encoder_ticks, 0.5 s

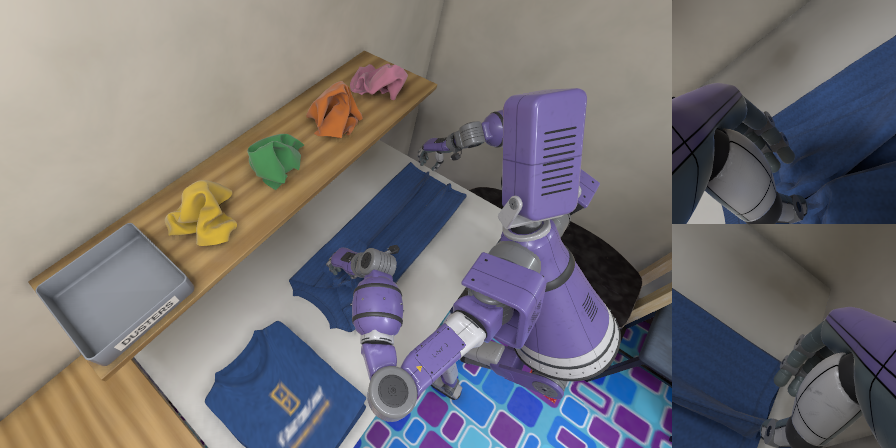R joints -41 103 73 129 58 -64 60, 489 -268 849, -1 0 -100, 100 0 -1, 31, tips 15 24 124, 21 70 125, 4 69 125, -12 70 122. L joints 105 84 -71 138 57 -70 59, 446 268 852, 0 0 -100, -100 1 0, 30, tips 15 -24 125, 21 -69 126, 4 -70 125, -12 -70 122. Torso joints 289. Base. Camera 163 658 1826, 36 -43 -83, -77 -64 0
1578,3220,2874,3519,2713,1320,2735,31,15,24,124,21,70,125,4,69,125,-12,70,122,3242,3002,1239,3622,2694,1253,2721,30,15,-24,125,21,-69,126,4,-70,125,-12,-70,122,289,0,0,2048

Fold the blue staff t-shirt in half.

1718,3203,2735,3519,2792,1318,2578,31,15,23,124,21,70,125,4,69,125,-12,69,122,3216,3001,1266,3622,2693,1250,2720,30,15,-24,124,21,-70,125,4,-70,125,-12,-70,122,289,0,0,2048
